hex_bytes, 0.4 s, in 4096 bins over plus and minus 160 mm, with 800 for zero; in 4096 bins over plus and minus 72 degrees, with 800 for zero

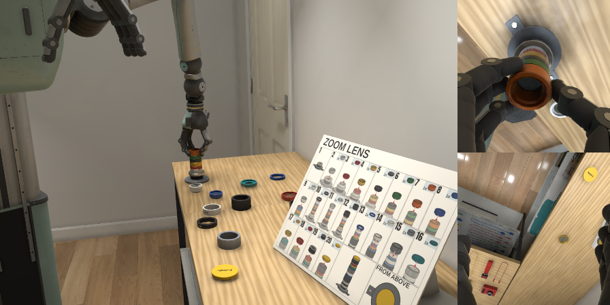R -223 15 803, 0 100 0, 77 0 64, 126, tips 0 -75 145, 23 74 147, 0 74 147, -23 74 147. L -135 401 1651, -4 100 3, 88 5 -48, 36, tips 0 23 144, 23 -19 145, 0 -31 146, -23 -17 144. Base. Camera 1363, -1 24 97, 100 5 0

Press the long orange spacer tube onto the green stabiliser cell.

80080A8018008008000008008008008008008008008008008008008008227DB796800800800D0180093187780077C82280070D83F8007A2823800800800
